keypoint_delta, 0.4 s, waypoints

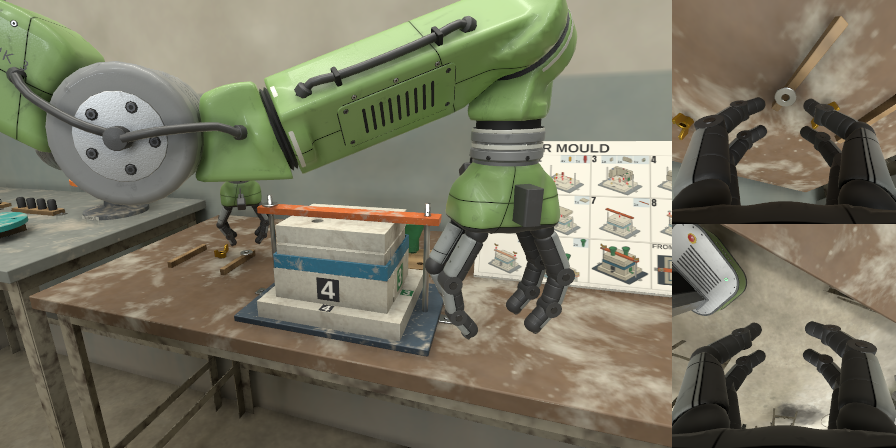R 147 208 367, 0 100 0, 100 0 9, 48, tips 18 -32 147, 18 32 147, -18 31 147, -18 -31 147. L -233 312 958, -5 98 20, -98 -1 -19, 42, tips 18 29 147, 18 -29 147, -18 -29 146, -18 29 146. Base. Camera 371, -1 29 96, 100 4 0

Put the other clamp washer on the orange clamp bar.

R501501500495499500504499501t500500500i500500500m500500500r500500500 L495509506498500504508499500t500500500i500500500m500500500r500500500 B500500500
